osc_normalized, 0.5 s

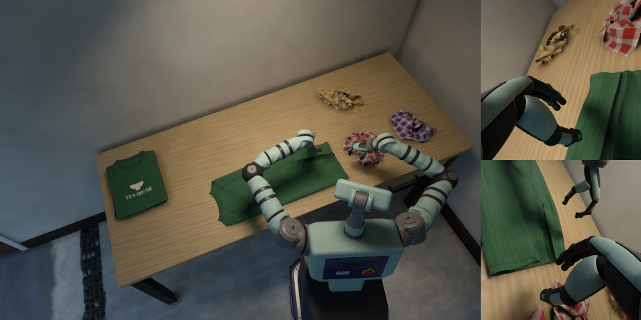R 530 -136 924, 0 0 -100, 58 81 0, 42, tips 12 12 105, 18 67 106, 4 67 105. L 620 74 917, -1 1 -100, -92 39 1, 42, tips 13 -12 105, 17 -67 105, 4 -67 105. Base. Camera -316 315 2394, 51 7 -86, -3 -100 -9

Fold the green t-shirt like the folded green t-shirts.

[-0.150, 0.166, -0.090, 0.007, 0.001, 0.492, -0.04, 0.000, 0.000, 0.000, 0.000, 0.000, 0.000, 0.000, 0.000, 0.000, 0.126, -0.218, -0.105, -0.008, -0.009, -0.364, -0.06, 0.000, 0.000, 0.000, 0.000, 0.000, 0.000, 0.000, 0.000, 0.000, 0.000, 0.000, 0.000]
